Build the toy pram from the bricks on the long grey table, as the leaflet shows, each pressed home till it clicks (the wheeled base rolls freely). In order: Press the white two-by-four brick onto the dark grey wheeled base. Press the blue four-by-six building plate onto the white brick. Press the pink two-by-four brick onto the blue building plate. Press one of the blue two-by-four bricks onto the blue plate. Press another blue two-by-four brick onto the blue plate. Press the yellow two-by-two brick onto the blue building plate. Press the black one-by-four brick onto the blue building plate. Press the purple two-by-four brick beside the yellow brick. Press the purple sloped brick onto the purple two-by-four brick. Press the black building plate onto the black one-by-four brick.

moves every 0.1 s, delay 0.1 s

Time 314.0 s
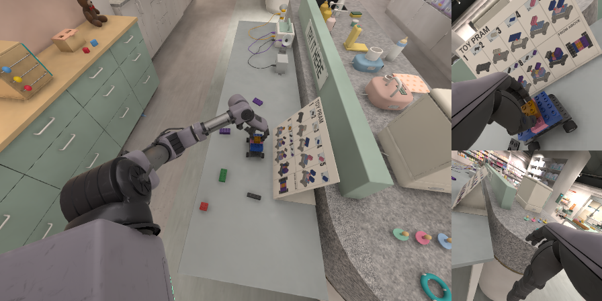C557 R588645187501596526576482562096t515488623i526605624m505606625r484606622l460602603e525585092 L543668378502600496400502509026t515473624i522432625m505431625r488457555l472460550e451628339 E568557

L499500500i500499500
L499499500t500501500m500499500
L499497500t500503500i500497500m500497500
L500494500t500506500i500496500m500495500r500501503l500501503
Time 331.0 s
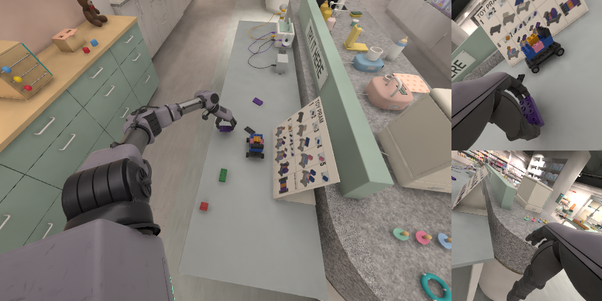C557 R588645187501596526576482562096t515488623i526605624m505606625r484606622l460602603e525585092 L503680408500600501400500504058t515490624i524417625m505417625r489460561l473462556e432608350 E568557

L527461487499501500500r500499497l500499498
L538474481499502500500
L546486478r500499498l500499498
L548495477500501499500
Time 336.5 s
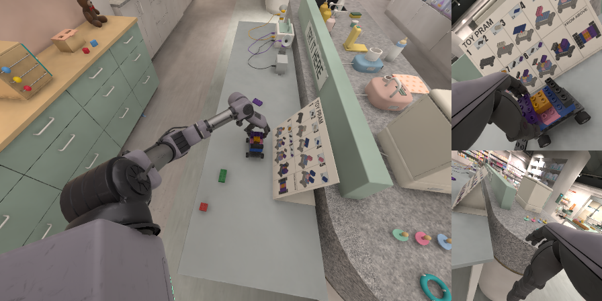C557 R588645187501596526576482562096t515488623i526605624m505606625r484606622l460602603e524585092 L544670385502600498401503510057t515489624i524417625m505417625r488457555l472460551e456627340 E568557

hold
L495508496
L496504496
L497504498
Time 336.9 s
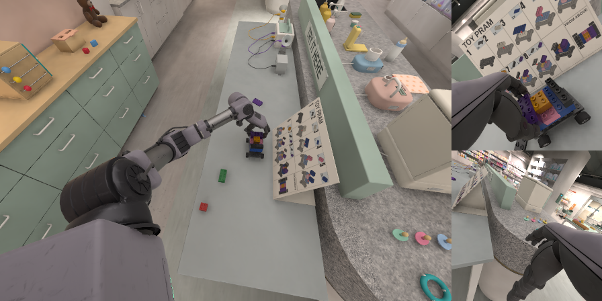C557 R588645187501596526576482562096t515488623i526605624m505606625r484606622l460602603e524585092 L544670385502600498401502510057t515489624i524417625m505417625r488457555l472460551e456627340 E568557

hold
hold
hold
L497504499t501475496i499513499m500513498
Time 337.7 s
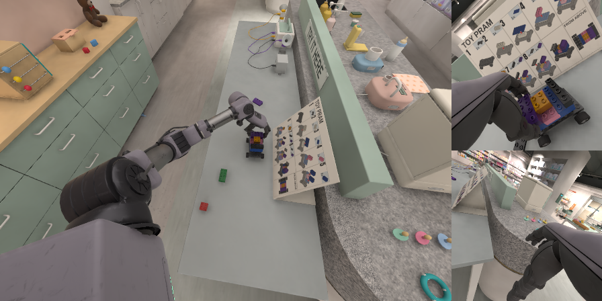C557 R588645187501596526576482562096t515488623i526605624m505606625r484606622l460602603e525585092 L544670385502600497400502510060t515490624i524415626m505415625r488457555l472460551e456627340 E568557

L498501500t500501500i500501500m500500499
L499498500t500503500i500498500m500498500
L500494500t500508500i501494500m500494500r500501503l500501502
L499484501500499500500t500506500i501493500m500494500r500503506l500501504
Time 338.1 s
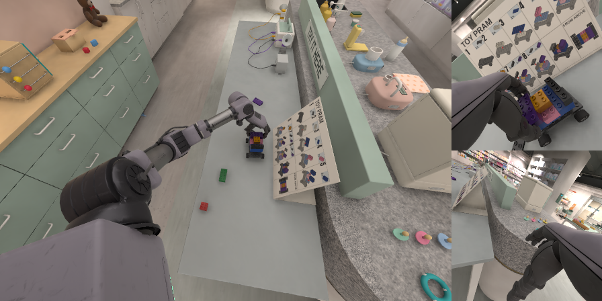C557 R588645187501596526576482562096t515488623i526605624m505606625r484606622l460602603e525585092 L543670385501600497400501510063t515492624i524414625m505414625r488457555l472460551e456627340 E568557

L497475503500495500500t500503500i500496500m500497500r500502507l501502505
L491475508500486501500i500501500m500501500r500502506l500501505
L487481512500478501500t500499500r500500505l500501504
L485489513500475500500t500499500i500502500m500501500
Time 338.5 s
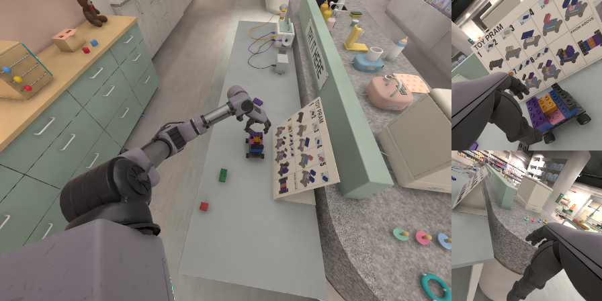C557 R588645187501596526576482562096t515488623i526605624m505606625r484606622l460602603e525585092 L541661387501600498400501499074t515497624i525408625m505409625r489460562l473462556e451623343 E568557

L485495513500474500500i500501500r500500502
L485499514500473500500l500500501
L485500514500473500500
L484500514500473500500
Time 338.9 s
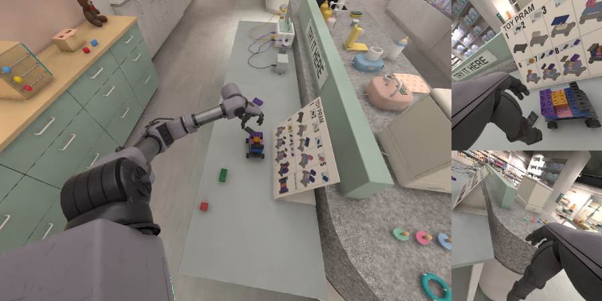C557 R588645187501596526576482562096t515488623i526605624m505606625r484606622l460602603e525585092 L535658393501600498408500461072t515497624i524410625m505410625r489460566l473462559e441620345 E568557

L485501514500473500500
L485501514500473500500
L485500513499473500500
L484500514499473501500
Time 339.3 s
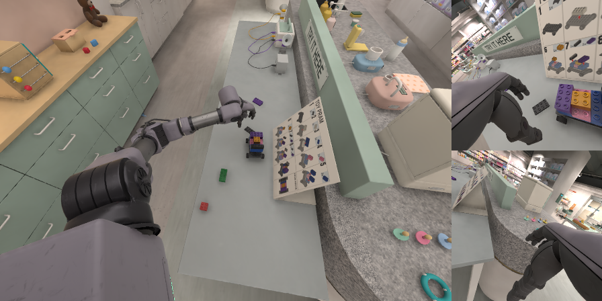C557 R588645187501596526576482562096t515488623i526605624m505606625r484606622l460602603e525585092 L527658400502600498435500424071t515497624i524410625m505410625r489460566l473462559e438620343 E568557

L484501514500473501500
L485501514500473501500
L485500514500473501500
L485500514500473501500
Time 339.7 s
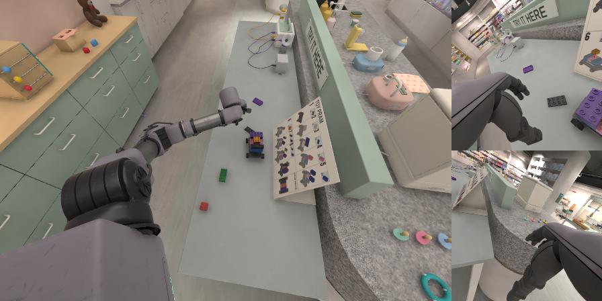C557 R588645187501596526576482562096t515488623i526605624m505606625r484606622l460602603e525585092 L521658405502600498467499406071t515497624i524410625m505410625r489460566l473462560e440623342 E568557

L484500514500473501500
L484500514500473501500
L484501514500473501500
L485501514500473501500
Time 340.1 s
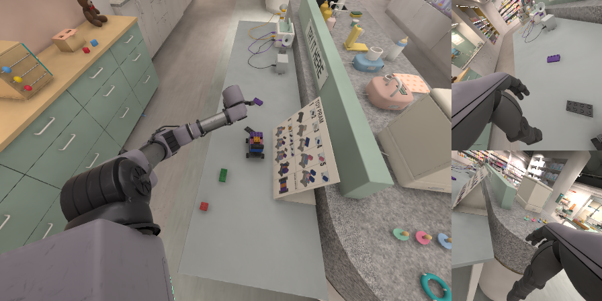C557 R588645187501596526576482562096t515488623i526605624m505606625r484606622l460602603e525585092 L514658412502600499507499400071t515497624i524410625m505410625r489460566l473462560e448626341 E568557

L485500514500473501500
L485500514500473501500
L485501514500473501500
L486505513499475501500
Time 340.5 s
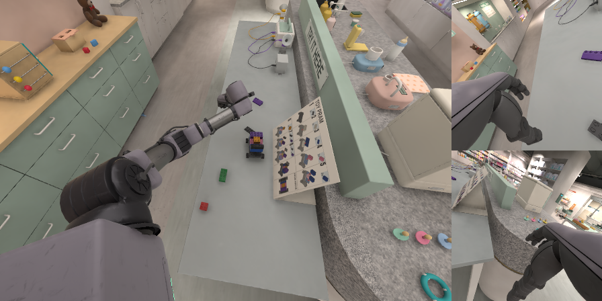C557 R588645187501596526576482562096t515488623i526605624m505606625r484606622l460602603e525585092 L506658419502600500551499414071t515497624i524410625m505410625r489460566l473462560e461626341 E568557

L488512511500479501500
L493528506500487501500
L498542502500494500500
L500537499
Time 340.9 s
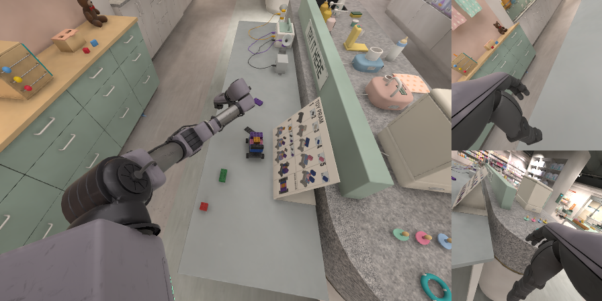C557 R588645187501596526576482562096t515488623i526605624m505606625r484606622l460602603e525585092 L502664423501600499571499430071t515497624i524410625m505410625r489460566l473462560e469625340 E568557

L500525499
L500512500
L500504501
hold
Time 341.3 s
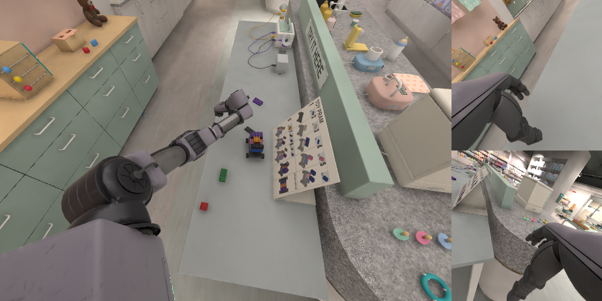C557 R588645187501596526576482562096t515488623i526605624m505606625r484606622l460602603e525585092 L502676422501600499572499431071t515497624i524410625m505410625r489460566l473462560e472627338 E568557

hold
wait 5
B503501500
B511504500
L502499501 B522508500
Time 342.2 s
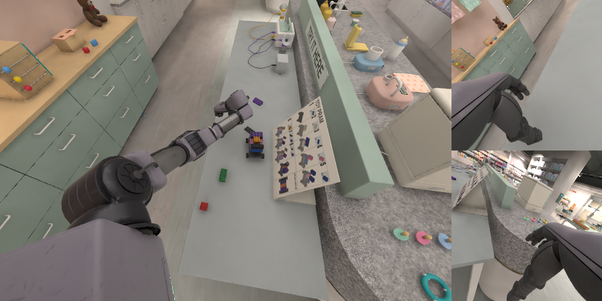C557 R589645188501597526576482562096t515488623i526605624m505606625r484606622l460602603e526585093 L503676423501600499572499431071t515497624i524410625m505410625r489460566l473462560e473627339 E568557

B533512499
B543516499
B551519500
B555521500
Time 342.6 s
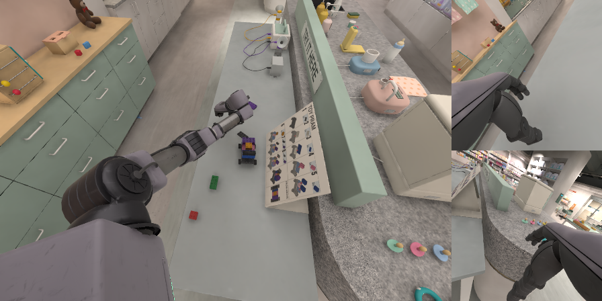C557 R588645189501596526576482563096t515488623i526605624m505606625r484606622l460602603e524585091 L501676423501600500573499431071t515497624i524410625m505410625r489460566l473462560e469627337 E568557

B558521499
B560522499
B558522499
L499500500 B554520500
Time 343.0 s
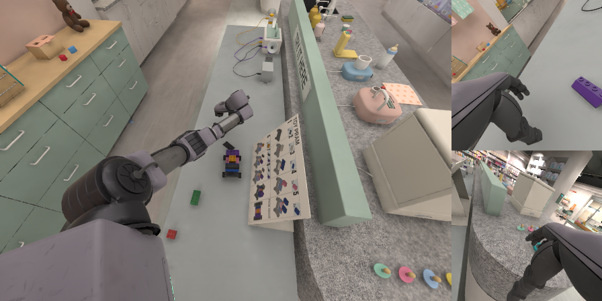C557 R589643188501596526576482563096t515488623i526605624m505606625r484606622l460602603e524583090 L502674423501600500573499431071t515497624i524410625m505410625r489460566l473462560e469625336 E568557

B548518500
B540515500
B530511499
B520507500
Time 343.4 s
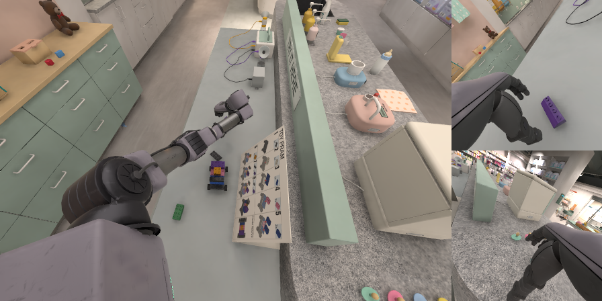C558 R586647183501596526577482562096t515488623i526605624m505606625r484606622l460602603e520587087 L502678419501600500572499430071t515497624i524410625m505410625r489460566l473462560e470629333 E568557

hold
hold
hold
hold
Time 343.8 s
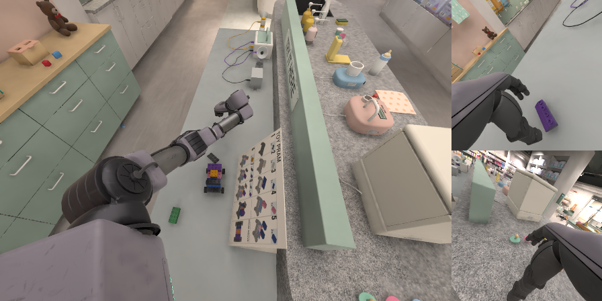C557 R589644188501597526575482563096t515488623i526605624m505606625r484606622l460602603e527584092 L500675422501600499573499432071t515497624i524410625m505410625r489460566l473462560e472626337 E568557

hold
hold
hold
hold
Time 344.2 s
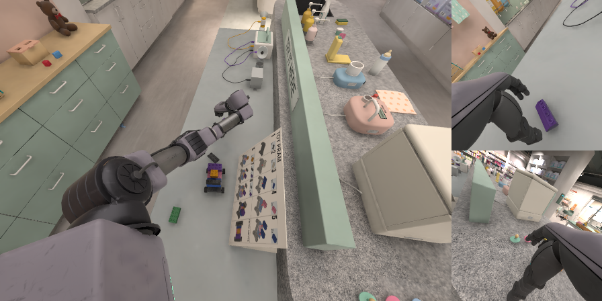C557 R589644188501596526575482563096t515488623i526605624m505606625r484606622l460602603e527584092 L501675422501600500573499432071t515497624i524410625m505410625r489460566l473462560e472626337 E568557

L502504502
L504509504
L507514506500500501500
L508518506
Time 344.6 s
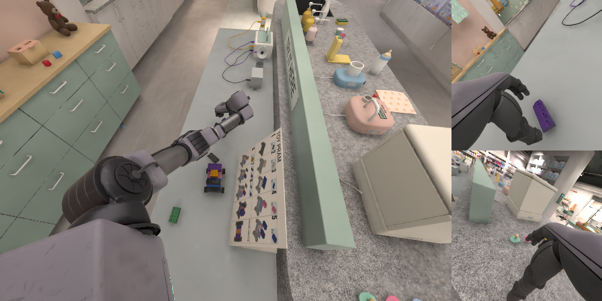C557 R589644188501596526575482563096t515488623i526605624m505606625r484606622l460602603e527584092 L502678424501600500573499432071t515497624i524410625m505410625r489460566l473462560e474625337 E568557

L506519504
L503518501
L500514500
L500510500
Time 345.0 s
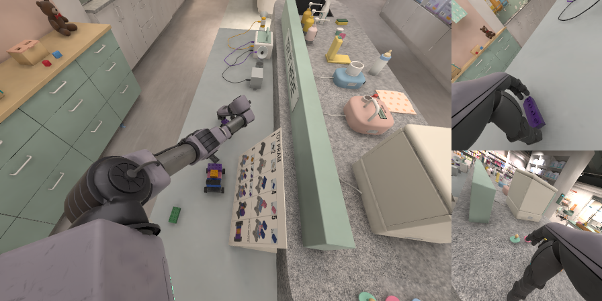C557 R589644188501596526575482563096t515488623i526605624m505606625r484606622l460602603e527584092 L504686425500600499573499432071t515497624i524410625m505410625r489460566l473462560e483622337 E568557

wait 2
L500500500
hold
Lt500498500i500501500m500502500
Lt500495500i500505500m500505500
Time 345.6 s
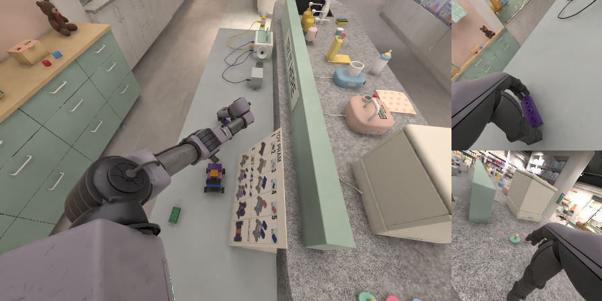C557 R589644188501596526575482563096t515488623i526605624m505606625r484606622l460602603e527584092 L504688425500600500573500432071t515497624i524410625m505410625r489460566l473462560e485621337 E568557

Lt500495500
Lt500495500i500505500m500505500
Lt500495500i500505500m500505500
Lt500501500m500505500
Lt500494500i500502500m500502500
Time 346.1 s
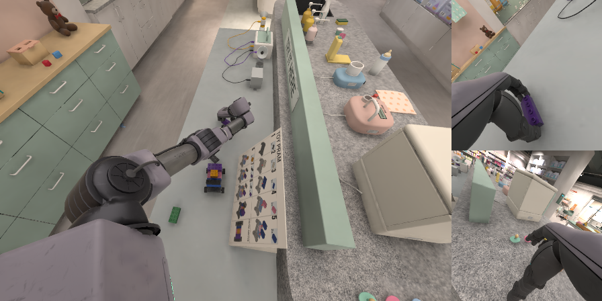C557 R589644188501596526575482563096t515488623i526605624m505606625r484606622l460602603e527584092 L504688425500600500573499432061t515493624i524416625m505417625r489460566l473462560e485621337 E568557

Lt501481499i500507500m500507499r500500498l500500498
Lt502468495i499512499m500511497r500500497
Lt502466494i499515499m500515497l500500497
L500498500t503467493i499517498m500517496r500500497
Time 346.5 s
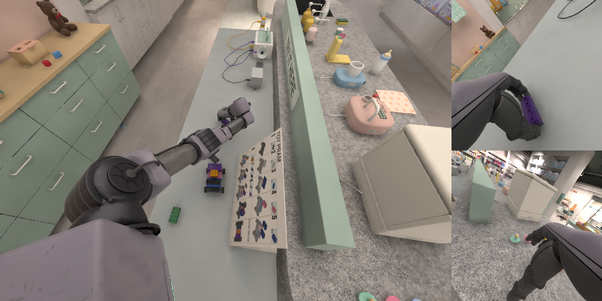C557 R589644188501596526575482563096t515488623i526605624m505606625r484606622l460602603e527584092 L504688425500600500573499432058t514489624i524416626m505416625r489460563l473462557e485621337 E568557

L501489500500501501500r500500497l500500498
L502479498500503501500l500500498
L505477489500511500500r500500497l500500498
L509480480500520500500
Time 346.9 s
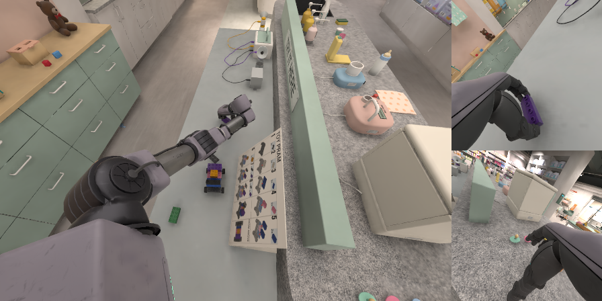C557 R590644188501596526575482563096t515488623i526605624m505606625r484606622l460602603e527584092 L505681424500600500570500429057t514489624i524417626m505417625r489460560l473462555e482623336 E568557

L510489475500524500500r500499497l500499498
L513495474499526500500
L512498475499525500500
L511499477500523499500r500499499l500499498
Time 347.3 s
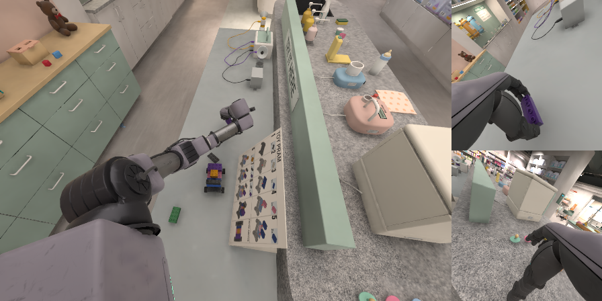C557 R589644188501596526575482563096t515488623i526605624m505606625r484606622l460602603e527584092 L510677414499600500540500408057t515489624i524417626m505417625r488459557l473462553e464633332 E568557

L510500479500521499500
L509500482499518500500
L507499486499514500500r500499499l500499499
L506499489499511500500
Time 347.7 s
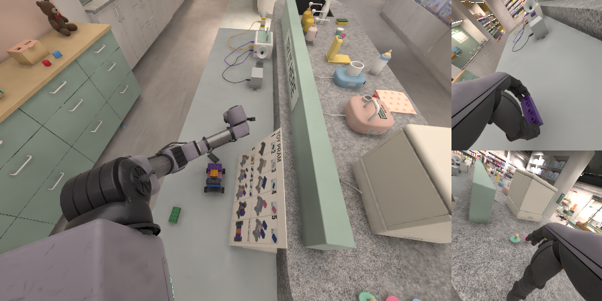C557 R590644188501596526575482563096t515488623i526605624m505606625r484606622l460602603e527584092 L514676405500600500512500401057t515489624i524417626m505417625r488458557l472461551e453636329 E568557

L504500493500508500500
L503500496500505499500
L501500498
L500499500500501500500
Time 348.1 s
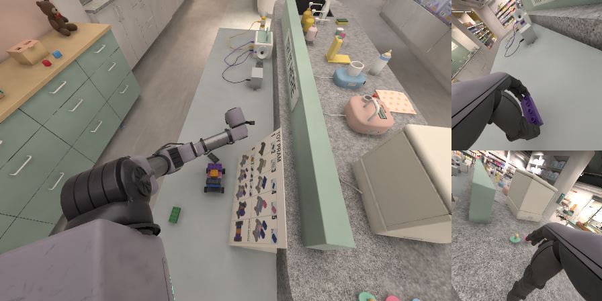C557 R589644188501596526575482563096t515488623i526605624m505606625r484606622l460602603e527584092 L516676402500600500501500400057t515489624i524417626m505417625r488457556l472460551e449636329 E568557

hold
L500500500
B499500500
B492500500
B479501500
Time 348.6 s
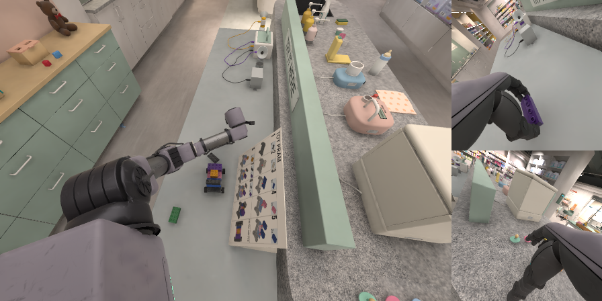C557 R589644188501596526575482563096t515488623i526605624m505606625r484606622l460602603e527584092 L516676402500600500500500400057t515489624i524417626m505417625r488457556l472460551e449636329 E568557

B465502500
B453503500
B445503500
B441504500
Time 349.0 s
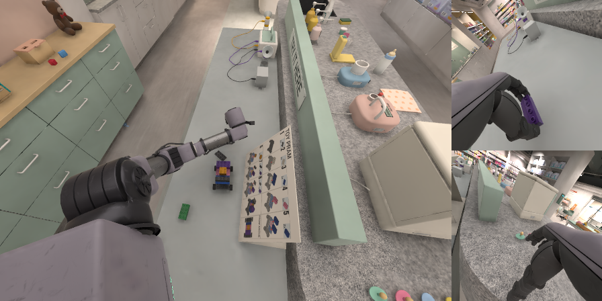C557 R583643185501597526576482563096t515488623i526605624m505606625r484606622l460602603e521583089 L509675399500600500500500400057t515489624i524417626m505417625r488457556l472460551e442635326 E568557

B442504500
B446503500
B454502500
B466502500
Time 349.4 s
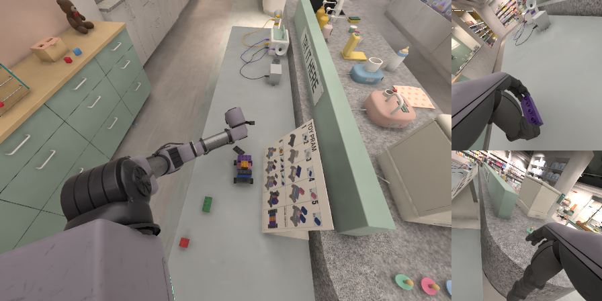C557 R585645181501596526575482563096t515488623i526605624m505606625r484606622l460602603e523585086 L511677396500600500500500400057t515489624i524417626m505417625r488457556l472460551e444637323 E568557

B478501500
hold
hold
hold
